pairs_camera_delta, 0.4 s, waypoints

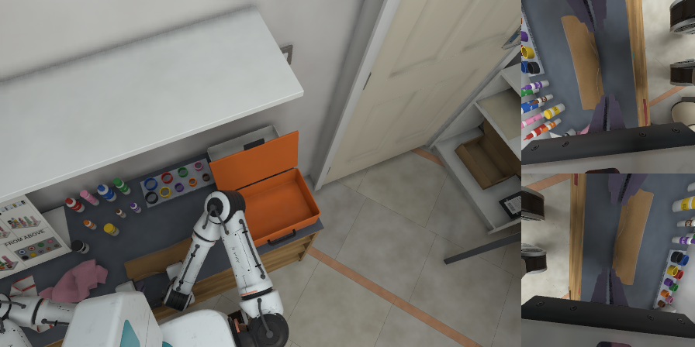R -269 339 1204, -15 -2 99, -32 -94 -7, 6. L -414 392 1182, -15 -1 99, 33 94 6, 6. Base. Camera 1281, -1 -40 -91

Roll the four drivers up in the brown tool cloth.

R: position x=+4 y=+6 z=-11 rotation rx=-1.9 ry=+0.8 rz=-0.3 grip=+2 | L: position x=+3 y=+6 z=-11 rotation rx=-1.9 ry=+0.8 rz=-0.4 grip=+2 | base forward=+0 left=+0 turn_left=+0.0
